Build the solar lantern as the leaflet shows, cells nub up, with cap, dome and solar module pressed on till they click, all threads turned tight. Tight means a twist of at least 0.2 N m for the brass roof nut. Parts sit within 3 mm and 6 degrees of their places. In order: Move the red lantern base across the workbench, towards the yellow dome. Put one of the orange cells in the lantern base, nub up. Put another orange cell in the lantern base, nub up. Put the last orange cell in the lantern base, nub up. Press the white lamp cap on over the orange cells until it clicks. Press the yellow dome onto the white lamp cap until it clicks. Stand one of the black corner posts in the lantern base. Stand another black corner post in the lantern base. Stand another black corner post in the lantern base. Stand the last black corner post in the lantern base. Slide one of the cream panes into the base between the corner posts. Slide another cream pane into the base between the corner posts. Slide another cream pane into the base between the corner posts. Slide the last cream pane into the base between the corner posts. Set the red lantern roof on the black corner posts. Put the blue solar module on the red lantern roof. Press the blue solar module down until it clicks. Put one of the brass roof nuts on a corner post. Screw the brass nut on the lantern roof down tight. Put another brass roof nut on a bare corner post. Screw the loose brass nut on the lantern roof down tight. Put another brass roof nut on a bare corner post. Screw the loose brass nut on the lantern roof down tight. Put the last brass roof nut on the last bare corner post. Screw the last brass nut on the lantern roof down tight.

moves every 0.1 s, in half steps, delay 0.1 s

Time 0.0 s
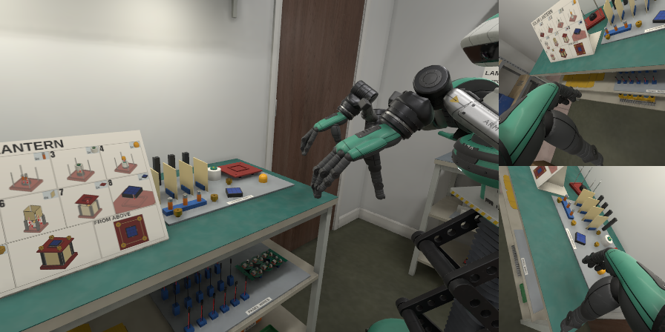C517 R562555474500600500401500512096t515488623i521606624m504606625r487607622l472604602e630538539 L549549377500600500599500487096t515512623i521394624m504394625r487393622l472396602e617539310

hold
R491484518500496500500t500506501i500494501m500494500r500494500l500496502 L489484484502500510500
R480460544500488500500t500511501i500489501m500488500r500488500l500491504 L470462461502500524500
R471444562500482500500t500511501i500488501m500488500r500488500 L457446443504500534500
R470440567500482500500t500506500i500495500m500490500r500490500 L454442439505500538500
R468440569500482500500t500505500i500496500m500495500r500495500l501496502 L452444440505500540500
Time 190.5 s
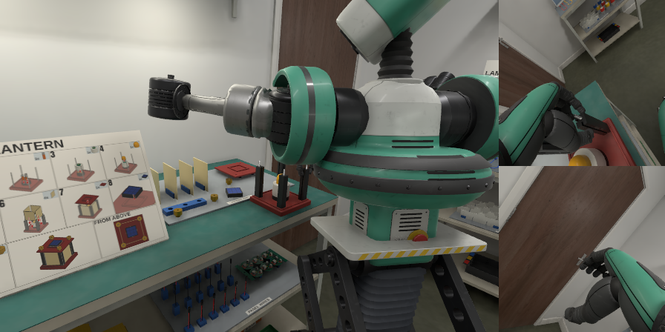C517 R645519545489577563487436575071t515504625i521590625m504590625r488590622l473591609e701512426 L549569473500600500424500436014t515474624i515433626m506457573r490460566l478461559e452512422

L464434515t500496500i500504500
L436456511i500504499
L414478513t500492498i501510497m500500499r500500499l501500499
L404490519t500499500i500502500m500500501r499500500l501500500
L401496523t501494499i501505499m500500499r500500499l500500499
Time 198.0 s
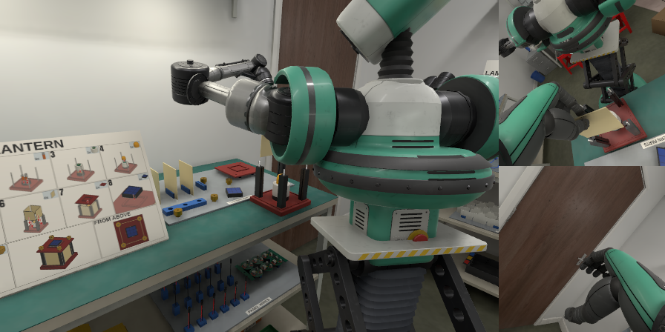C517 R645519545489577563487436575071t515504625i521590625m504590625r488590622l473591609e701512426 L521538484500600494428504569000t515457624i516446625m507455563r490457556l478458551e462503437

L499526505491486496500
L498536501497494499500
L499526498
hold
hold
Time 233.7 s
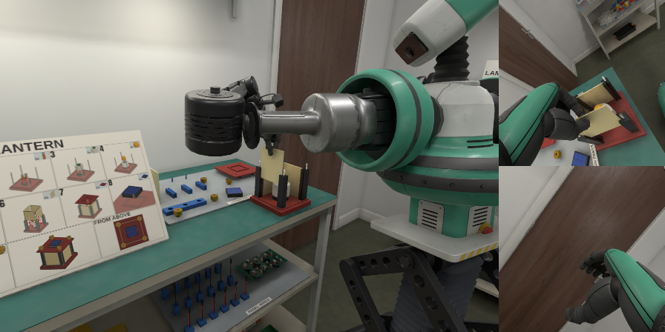C517 R640519565474577559468436570071t515504625i521590625m504590625r488590622l473591609e723512463 L520556465505600503432505427000t515457624i516446625m507455563r489457556l478458551e486516365

L500574500502500501500
L500568500
L500550500
L500530500
L500512500
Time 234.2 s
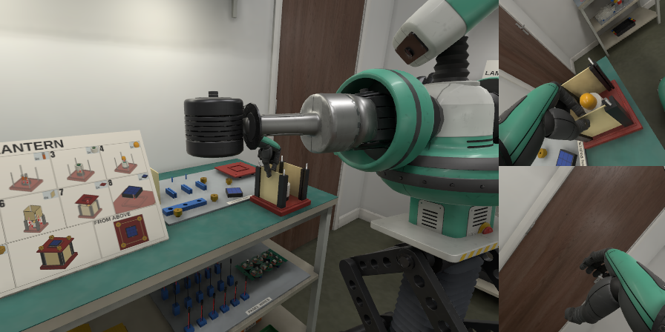C517 R640519565474577559468436570071t515504625i521590625m504590625r488590622l473591609e723512463 L520572465505600504432506427000t515458624i516446625m507455563r489457556l478458551e487518365

hold
hold
hold
L498500501
hold
hold
hold
L500500500
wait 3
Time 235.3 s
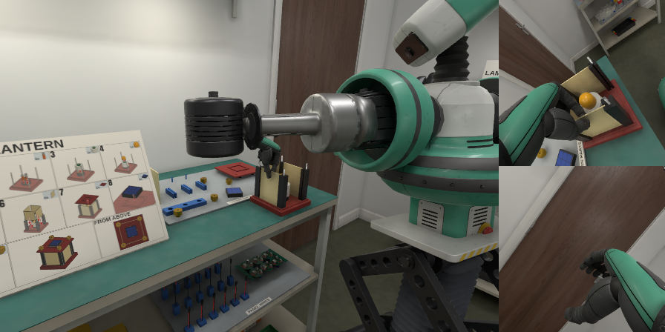C517 R640519565474577559468436570071t515504625i521590625m504590625r488590622l473591609e723512464 L520572465505600504432506427000t515458624i516446625m507455563r489457556l478458551e487518365

hold
Li505523488
Lt505477489i505522488
Li505523488
Lt505482492i504518492
Lt501494498i501507498
Lt500502500i500498501
Lt500503500i500498500
Lt500503500i500497500
Lt500502500i499497500
Lt500505500i499494500m500500501r500500501l500500501
Lt500507500i499494500m500502504r500500503l501502503
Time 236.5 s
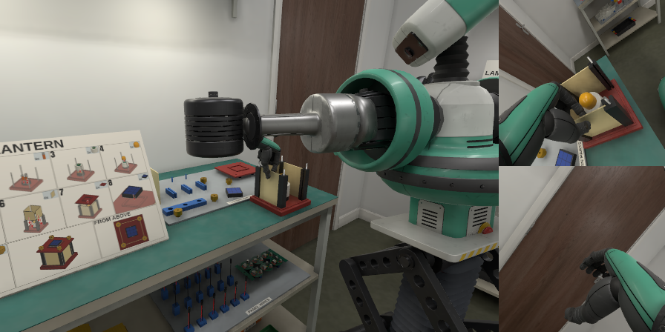C517 R640519565474577559468436570071t515504625i521590625m504590625r488590622l473591609e723512464 L520572465505600504432506427000t515462624i516442625m507455563r489457556l478458551e487518365

Lm500503505r500501503l501503504
Lt500504500m500500505r500502506l500501503
Lm500500503l501502503
Li500499500m500500502r500500504l501500504
Lm500500502r500500502l501500504
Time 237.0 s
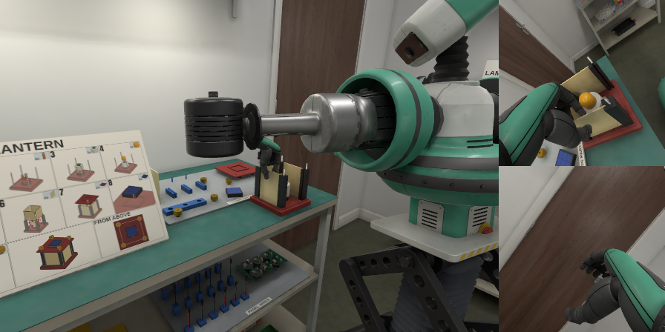C517 R640519565474577559468436570071t515504625i521590625m504590625r488590622l473591609e723512463 L520572465505600504432506427007t515468624i515437625m507456569r490460562l478461555e487518365

Lm500500502r500500502
Lm500500502r500500502
L500496500m499500502r500500502
L496468499500496500500m499500502
L490440501500492500500m500500502
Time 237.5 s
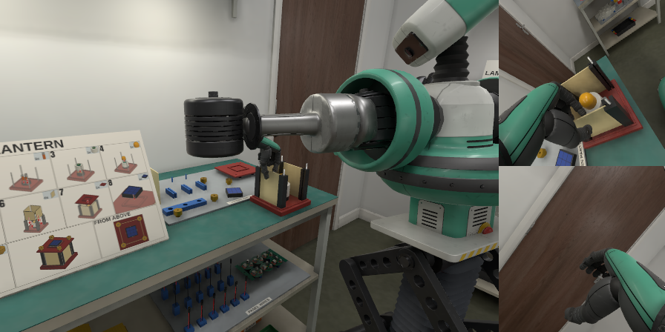C517 R640519565474577559468436570071t515504625i521590625m504590625r488590622l473591609e723512463 L519570465505600504433506426008t515469624i515436625m506457572r490459566l479461559e487518364

L477446501500480500500m500500502
L465472500498468501500
L460488500498462501500
L461494501500462500500
L461498501500462500500
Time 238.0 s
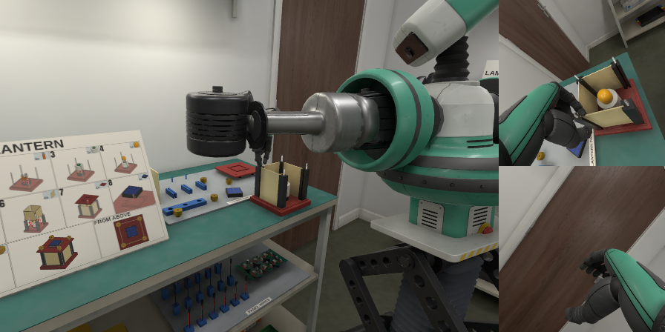C517 R640519565474577559468436570071t515504625i521590625m504590625r488590622l473591609e723512463 L511562466503600504455505411007t515469624i515436625m506457574r490459566l479461559e488515359

L461498501500462500500
L459498502498462501500
L456500501499460502500
L456502501501460502500
L456502501500462500500
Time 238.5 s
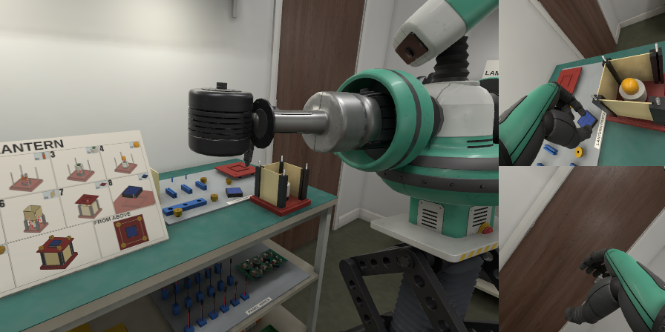C517 R640519565474577559468436570071t515504625i521590625m504590625r488590622l473591609e723512463 L500562466502600505489505401007t515469624i515436625m506457574r490459566l479461559e490514355

L456500501498462501500
L457500503498462501500
L459500502499462502500
L458502500501462502500
L458502500500462500500
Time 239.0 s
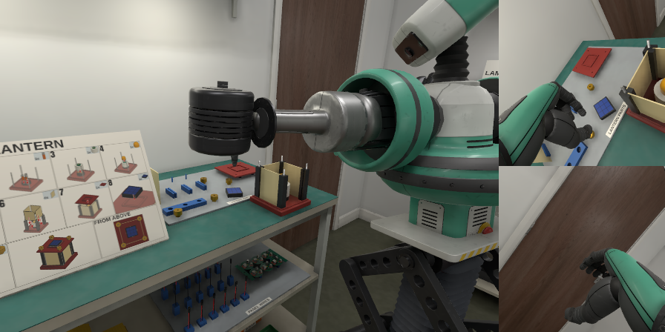C517 R640519565474577559468436570071t515504625i521590625m504590625r488590622l473591609e723512463 L489562467500600504520504402007t515469624i515436625m506457574r490459566l479461559e490514355

L456500501498462501500
L457500503498460501500
L459502502500460500500
L459500502500462500500
L459500502498462501500
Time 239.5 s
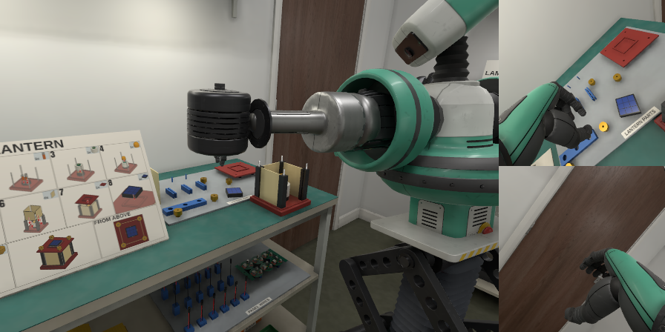C517 R640519565474577559468436570071t515504625i521590625m504590625r488590622l473591609e723512464 L477563467499600504556503417007t515469624i515436625m506457574r490459566l479461559e489515359

L459500502498462501500
L458502500498462501500
L459502502498462501500
L459502502500462500500
L457500503500460500500
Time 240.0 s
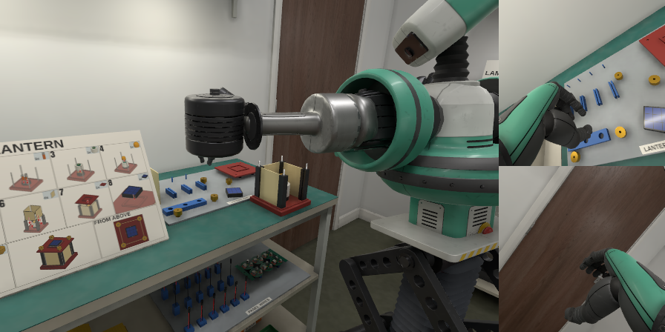C517 R640519565474577559468436570071t515504625i521590625m504590625r488590622l473591609e723512463 L466563468499600502581502442007t515469624i515436625m506457574r490459566l479461559e486517366

L456500501498460501500
L459500502498462501500
L459500502498462501500e492504536
L459500502500462500500
L456500501500462500500
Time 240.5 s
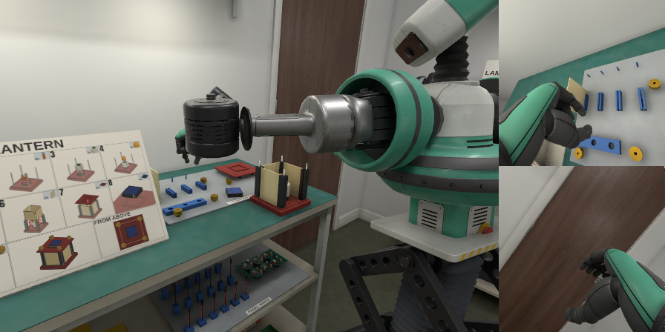C517 R640519565474577559468436570071t515504625i521590625m504590625r488590622l473591609e723512464 L456563469499600501596502470007t515469624i515436625m506457574r490459566l479461559e485519373

L458504500498462501500
L459502502498462501500
L459500502500462500500
L457500503500462500500
L459500502500462500500
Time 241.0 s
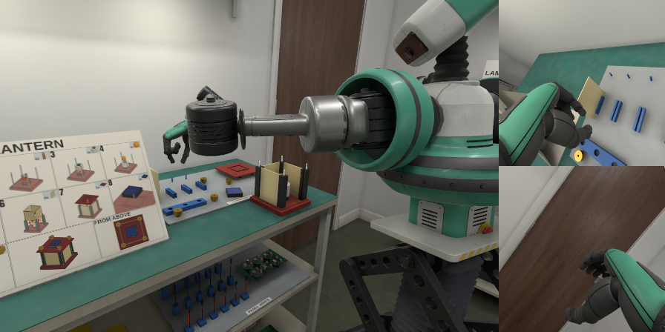C517 R640519565474577559468436570071t515504625i521590625m504590625r488590622l473591609e723512463 L443564469499600500600501509007t515469624i515436625m506457574r490459566l479461559e483522386

L459500502500462500500
L459500502500460500500
L459500502500460500500
L456502501500462500500
L456502501500462500500
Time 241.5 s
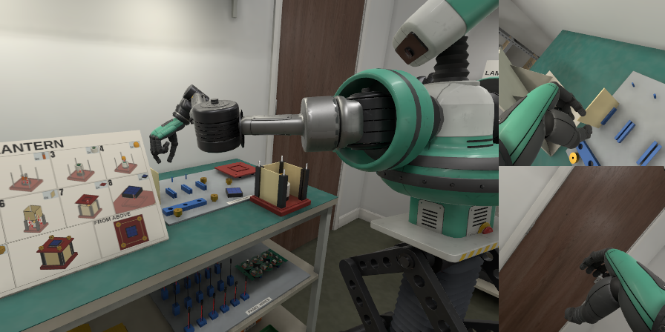C517 R640519565474577559468436570071t515504625i521590625m504590625r488590622l473591609e723512463 L433564470500600500592500540007t515469624i515436625m506457574r490459566l479461559e484523396

L457500503500462500500
L461500501498464501500
L475500501499476502500
hold
hold
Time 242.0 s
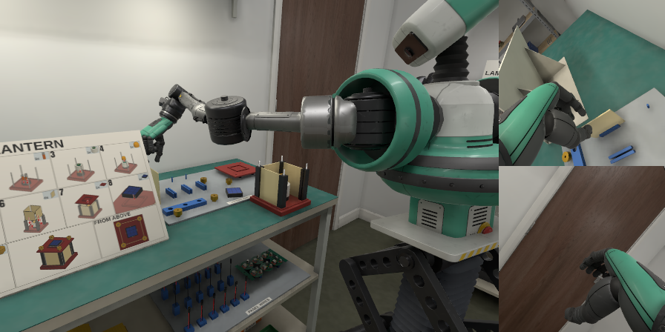C517 R640519565474577559468436570071t515504625i521590625m504590625r488590622l473591609e723512463 L424565470500600500577500564007t515469624i515436625m506457574r490459566l479461559e488522412

hold
L498518494e497500490
L498536492
L498548492
L499550496
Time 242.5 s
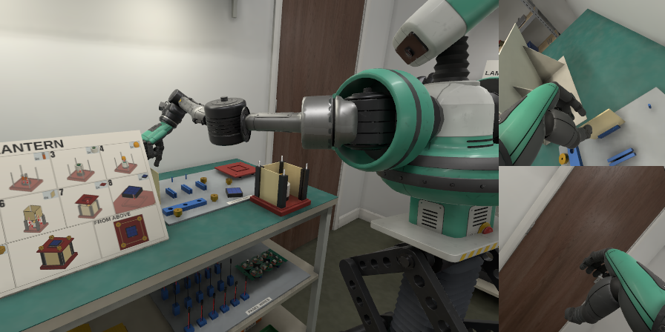C517 R640519565474577559468436570071t515504625i521590625m504590625r488590622l473591609e723512463 L424569469499600500577501564007t515469624i515436625m506457574r490459566l479461559e488523411

L499534498
hold
hold
Lt500498500i500502500
Lt500496500i500504500
hold
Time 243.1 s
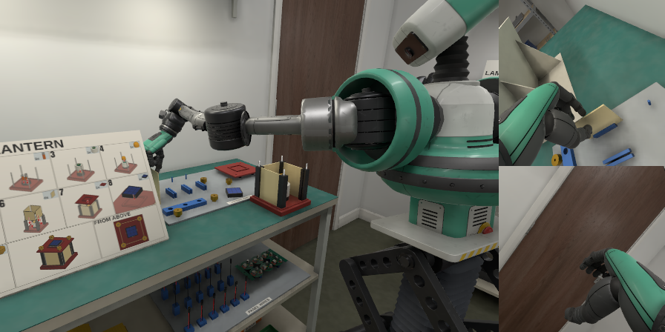C517 R640519565474577559468436570071t515504625i521590625m504590625r488590622l473591609e723512463 L424575469500600500577500564006t515468624i515437626m506457574r490459566l479461559e488525411

Lt500496500i500504500
Lt500497500i500504500
Lt500497500i501504500
Lt500497500i501504500
Lt500496500i501504500
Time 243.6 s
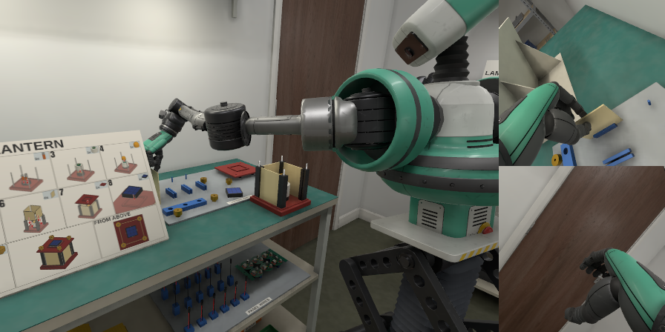C517 R640519565474577559468436570071t515504625i521590625m504590625r488590622l473591609e723512463 L424575469500600500577500564000t515463624i516442626m506457574r490459566l479461559e488525411

Li500504500
Lt500496500i500504500
Lt501493497i501509496m500500499r500500499
Lt502483493i503518492m500500497r500500497l500500497
Lt503476488i505524487
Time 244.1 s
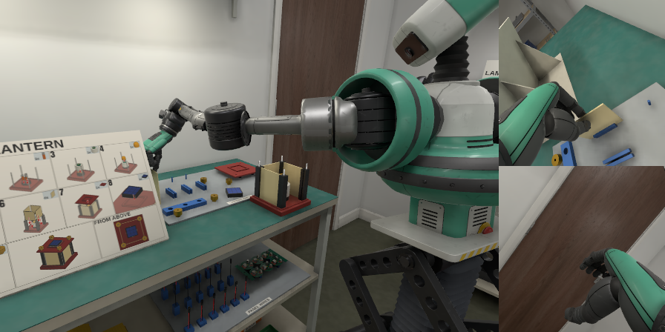C517 R640519565474577559468436570071t515504625i521590625m504590625r488590622l473591609e723512463 L424575469500600500577500564000t515460624i516447626m506457574r490459566l479461559e488525411

Lm500500497r500500497l501500497
Lm500500497r500500497l501499498
Lm500500497l501499498
Lt502477490m500500497r500500497l500500498
L502494501m500500497l500500498
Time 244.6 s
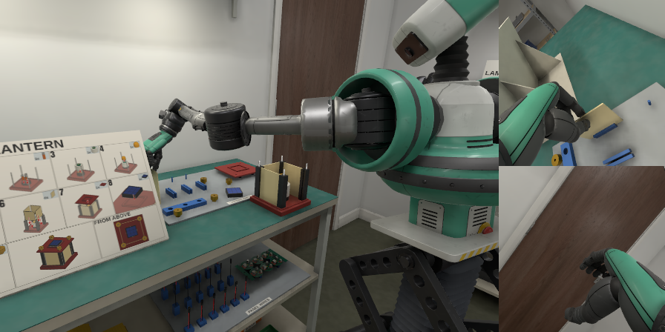C517 R640519565474577559468436570071t515504625i521590625m504590625r488590622l473591609e723512463 L424575469500600500577500564000t515459623i517448625m506457569r490460561l479460555e488525411

L511464503500504500500m500500497r500499497l500500498
L525434505500508500500
L555432510501518502500m500500497r500499497l500499498
L584452514501528502500
L597464516499534502500e487492452
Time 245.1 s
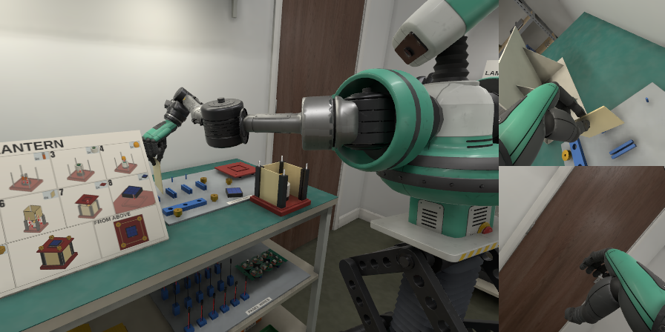C517 R640519565474577559468436570071t515504625i521590625m504590625r488590622l473591609e723512463 L432564471498600500583501556000t515459624i517448625m506457564r490459557l478459552e486523403

L599466518498534501500m500499499r500499499l500499499e491488465
L600466520498532501500
L600466520498532501500
L598466520501534502500
L598466520501534502500
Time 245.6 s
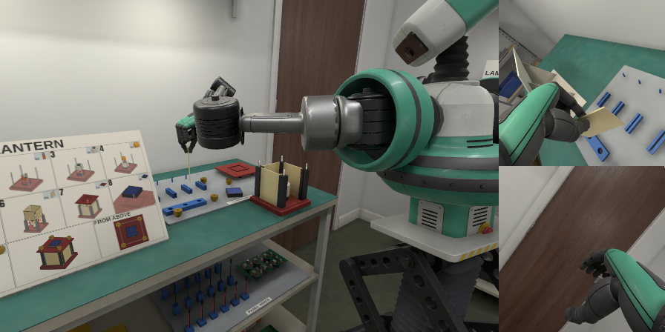C517 R640519565474577559468436570071t515504625i521590625m504590625r488590622l473591609e723512464 L455555475496600500595504532000t514459624i517448625m506456563r490458556l478458551e484521397

L600466520500534500500
L600466520498534501500e501486510
L600466520500534500500e502476514
L601464522501534502500e502470520
L600464520501534502500e503472524
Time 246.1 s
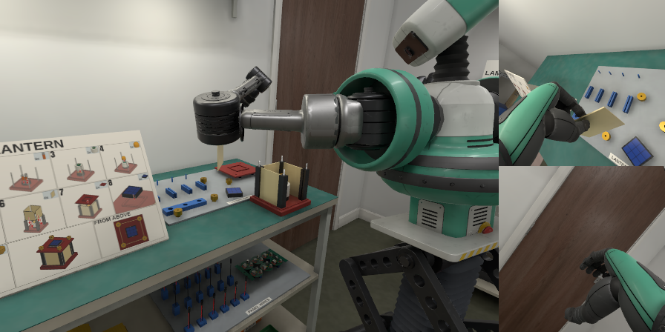C517 R640519565474577559468436570071t515504625i521590625m504590625r488590622l473591609e723512464 L484545480493600503600507499000t514459624i517448625m506456563r490458556l478458551e485517399

L598466520500534500500e507472529
L598464520500534500500e510468533
L600466520502534501500e514468538
L602476519502534501500t504477489i504523489m500499500r500499500e512464534
L603484521502534501500e516450533
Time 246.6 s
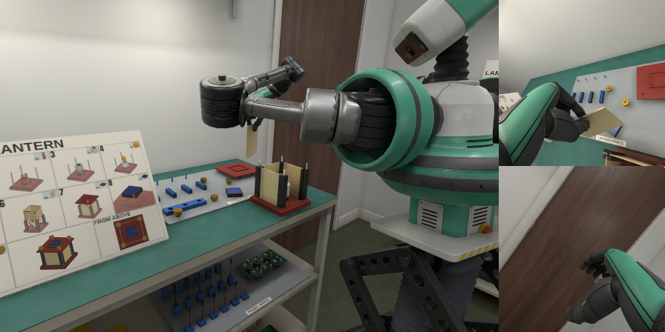C517 R640519565474577559468436570071t515504625i521590625m504590625r488590622l473591609e723512463 L510537485492599506594509469000t514459624i517448625m506456563r490458556l478458551e487508408

L603492521502534501500e521442533
L604492519502536501500e526438530
L604494519502536499500e529458539
L595494517502532499500e528478544
L560498511502520499500e516488526
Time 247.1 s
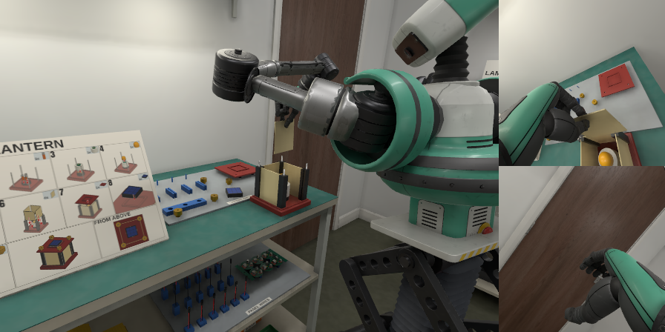C517 R640519565474577559468436570071t515504625i521590625m504590625r488590622l473591609e723512464 L537535490493599510580512441000t515458623i518447625m506455563r490457556l478458551e494496418

L522498504e505498509
Le501504502
hold
hold
L501498502500502500500
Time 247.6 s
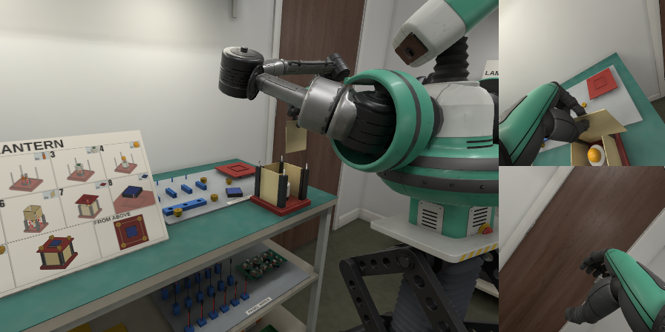C517 R640519565474577559468436570071t515504625i521590625m504590625r488590622l473591609e723512464 L542535491493599511576512436000t515458623i518447625m506455563r490457556l478458551e494496419

Lt505478490i504524488
B497502500
B487507500
B474514500
B463520500
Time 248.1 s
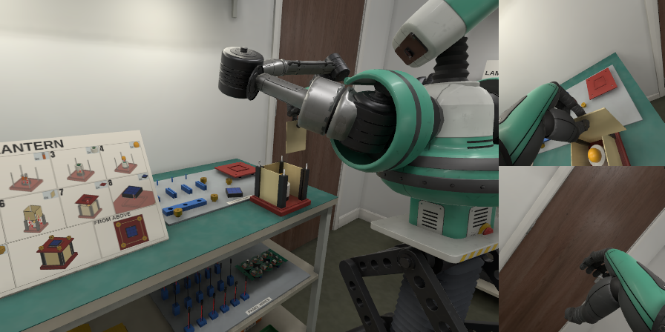C517 R640520564474577558468436570071t515504625i521590625m504590625r488590622l473591609e723512461 L542535490493599510576512436000t514458623i516447625m506455563r490457556l478458551e494496417

B457524500
B457524499
B463521499
B473515500
B486508500
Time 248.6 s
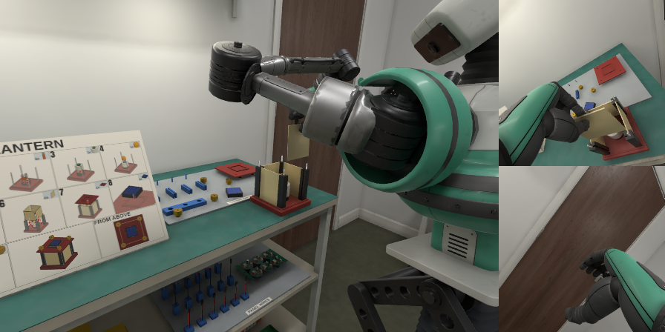C517 R638518536474576559468435569071t515504625i521590625m504590625r488590622l473591609e721512435 L540534463493599512576513436000t514458623i516447625m506455563r490457556l478458551e492496391

hold
hold
hold
hold
hold
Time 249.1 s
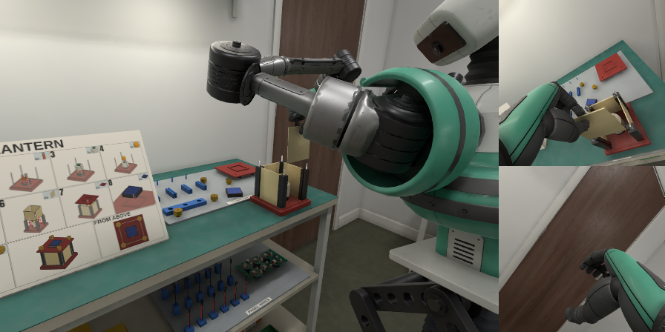C517 R638519536474577558468436570071t515504625i521590625m504590625r488590622l473591609e721512434 L540535462493599511576512436000t514458623i516447625m506455563r490457556l478458551e492496390

hold
hold
hold
hold
hold
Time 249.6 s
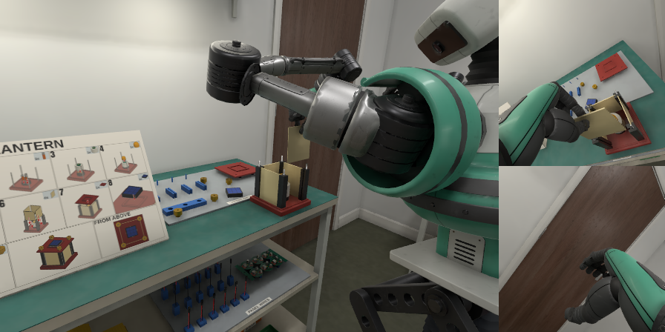C517 R638519535474577559468436570071t515504625i521590625m504590625r488590622l473591609e721512434 L540535462493599511576512436000t514458623i516447625m506455563r490457556l478458551e492496390

E495501
E474504
E443507
E415510
E402511
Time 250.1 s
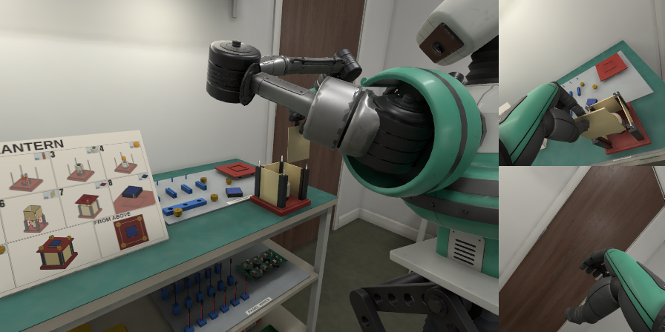C517 R638519535474577559468436570071t515504625i521590625m504590625r488590622l473591609e721512434 L540535462493599511576512436000t514458623i516447625m506455563r490457556l478458551e492496390

E411511
E439507
hold
Lt506478490i505523488
Lt506479490i505522488
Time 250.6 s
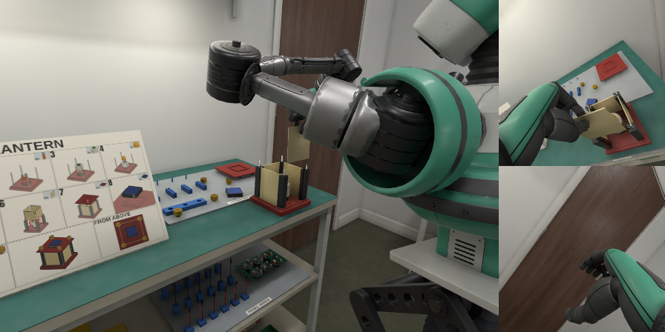C517 R638519535474577559468436570071t515504625i521590625m504590625r488590622l473591609e721512434 L540535462493599511576512436000t514458623i516447625m506455563r490457556l478458551e492496390

hold
hold
Li505522489
L500500500
L499512504500496503500
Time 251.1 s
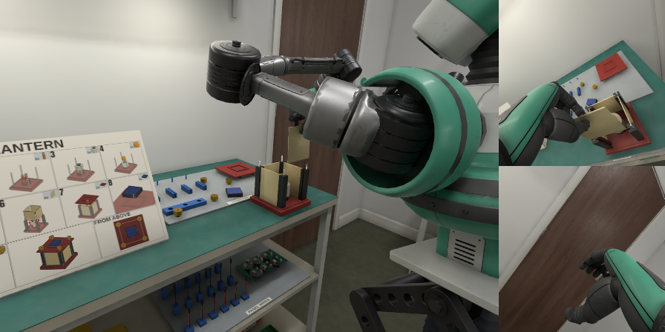C517 R638519535474577559468436570071t515504625i521590625m504590625r488590622l473591609e721512434 L540535462493599511576512436000t515458623i516447625m506455563r490457556l478458551e492496390

L499528510503492506500i505523489
L500540508503494506500
L500544503
L500530500
hold
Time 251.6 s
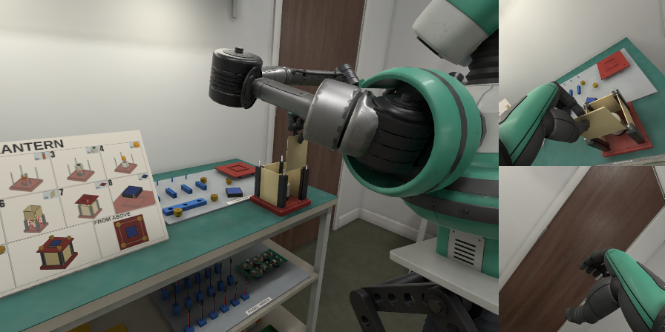C517 R638519535474577559468436570071t515504625i521590625m504590625r488590622l473591609e721512434 L540544463490599512577515439000t515458623i516447625m506455563r490457556l478458551e493499393

hold
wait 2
L501500499
L503500497500502503500
L503502497
L501506499501500501500
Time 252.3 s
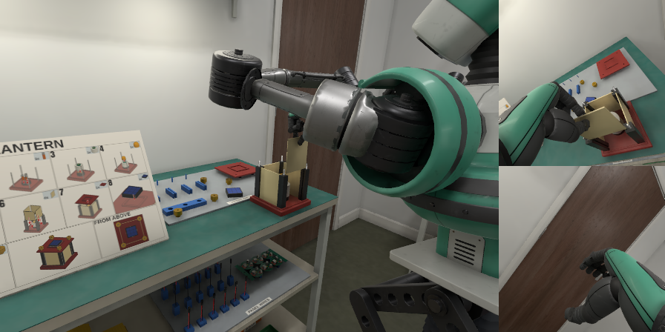C517 R638519535474577559468436570071t515504625i521590625m504590625r488590622l473591609e721512434 L540544463489599512577516438000t515458623i516447625m506455563r490457556l478458551e493499393

L501508499
L500508500
L500508500
L500498500
hold
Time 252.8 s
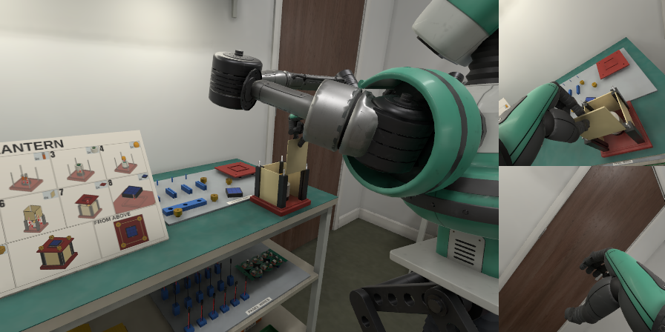C517 R638519535474577559468436570071t515504625i521590625m504590625r488590622l473591609e721512434 L540545463489598513577517438000t515458623i516447625m506455563r490457556l478458551e493500394

hold
L500500500
hold
hold
L500494500
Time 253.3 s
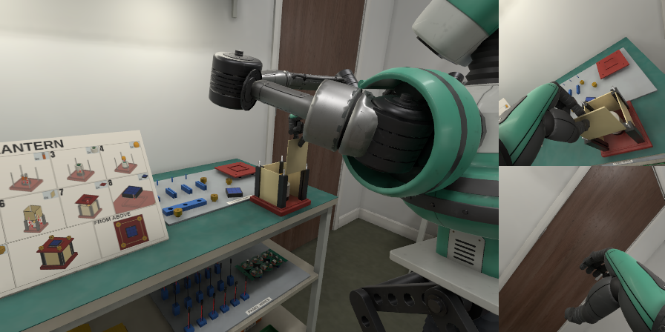C517 R638519535474577559468436570071t515504625i521590625m504590625r488590622l473591609e721512434 L540545463489599513577517438000t515458623i516447625m506455563r490457556l478458551e493500394

L500490500
hold
hold
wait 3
L500502500499502501500
L500506500
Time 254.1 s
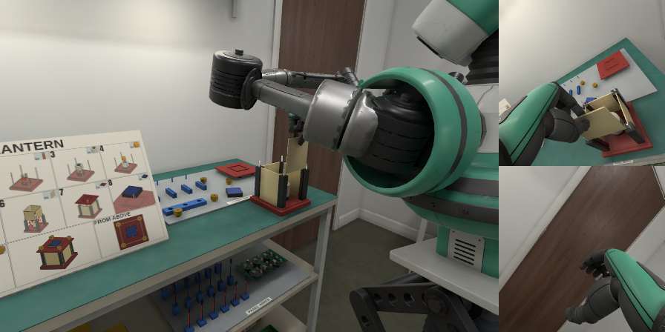C517 R638519535474577559468436570071t515504625i521590625m504590625r488590622l473591609e721512434 L540544463489599513577517438000t515458623i516447625m506455563r490457556l478458551e493500394

L500508500500500500500
L499508499
L499508499
L500508500
L500500500
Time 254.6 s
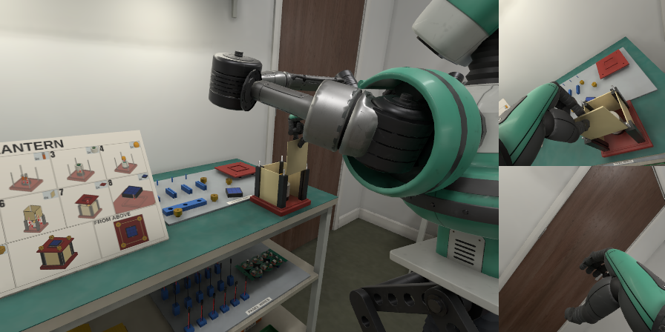C517 R638519535474577559468436570071t515504625i521590625m504590625r488590622l473591609e721512434 L540546463489599513577517438000t515458623i516447625m506455563r490457556l478458551e493501394

hold
hold
hold
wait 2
L500498500
L500492500
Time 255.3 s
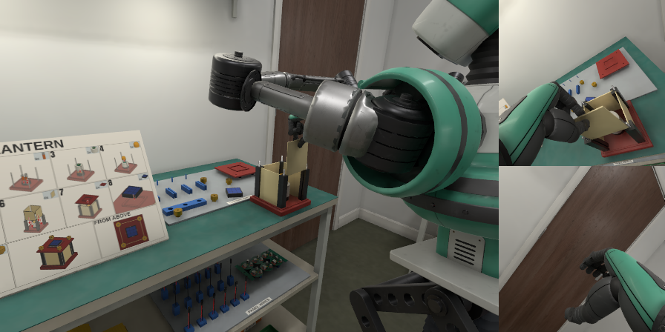C517 R638519535474577559468436570071t515504625i521590625m504590625r488590622l473591609e721512434 L540546463489599513577517438000t515458623i516447625m506455563r490457556l478458551e493501394

L500486500
L500488500
hold
hold
hold
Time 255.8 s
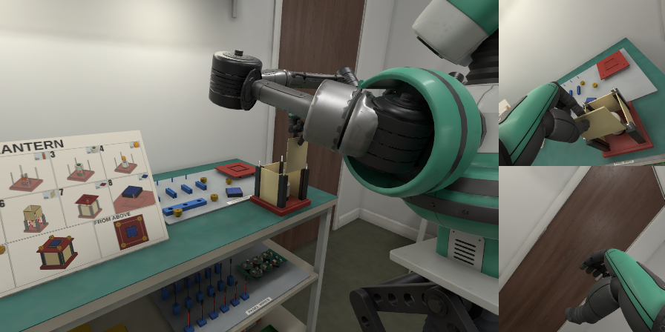C517 R638519535474577559468436570071t515504625i521590625m504590625r488590622l473591609e721512434 L540544463489599513577517438000t515458623i516447625m506455563r490457556l478458551e493500393

hold
L503500500501500501500i505524488
L503502500
L500506500
L499508499
L499508499
L500508500
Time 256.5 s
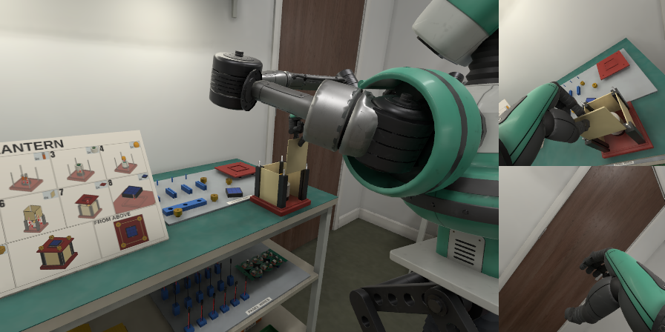C517 R638519535474577559468436570071t515504625i521590625m504590625r488590622l473591609e721512434 L540545463488598513576518438000t515458623i516447625m506455563r490457556l478458551e493500394

L500508500
L500506500
hold
hold
hold
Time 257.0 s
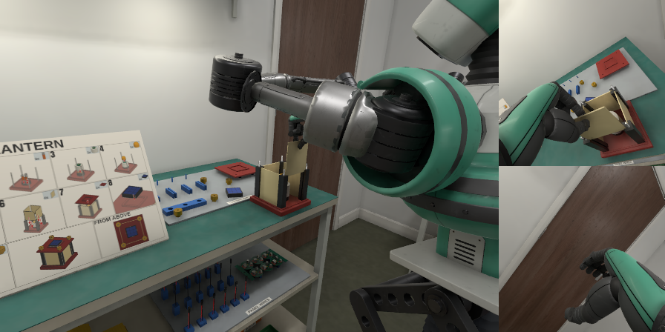C517 R638519535474577559468436570071t515504625i521590625m504590625r488590622l473591609e721512434 L540546463488598513576518438000t515458623i516447625m506455563r490457556l478458551e493501394

L500530500
L500562500
L500578500e500526508
L499576499
L500574497
